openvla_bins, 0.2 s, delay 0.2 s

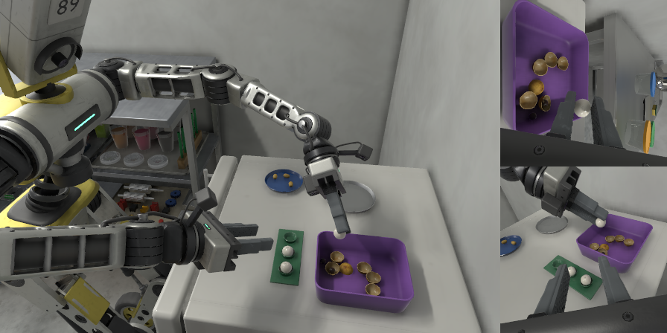R 14 123 679, 82 6 57, 52 37 -77, 38. L 172 113 725, 21 91 -36, -34 -27 -90, 21. Base. Camera 1467, -3 -83 -56

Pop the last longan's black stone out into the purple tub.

122 128 124 128 131 130 87 127 130 128 125 120 131 45 128 128 128
